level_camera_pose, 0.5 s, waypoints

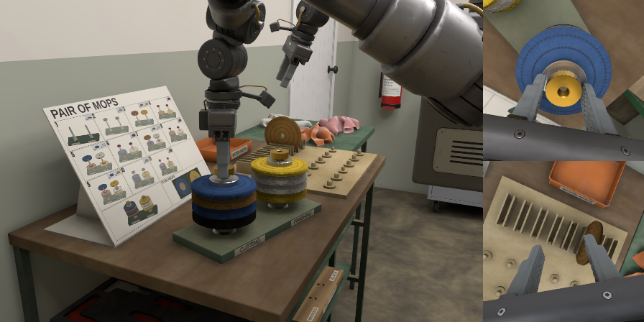R 124 133 1325, -37 91 18, -13 -24 96, 50. L -34 252 813, 0 100 0, -3 0 -100, 44. Camera 405, 0 28 96, 100 0 0
R531533581463591518487476596050 L492563453500600500497500400044

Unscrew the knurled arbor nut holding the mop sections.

L491563453500600500588500453031
